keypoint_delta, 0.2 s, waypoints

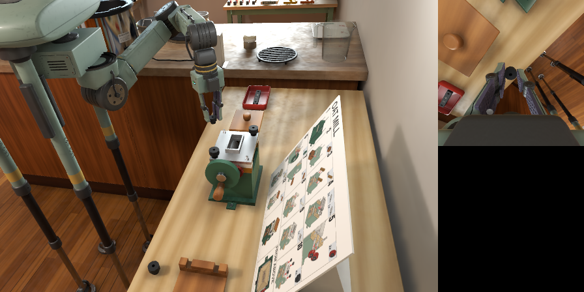R -70 538 886, 1 100 0, -89 1 -45, 23. Base. Camera 645, -5 60 80, 100 9 0

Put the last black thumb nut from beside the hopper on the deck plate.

R506466484480501510514500493
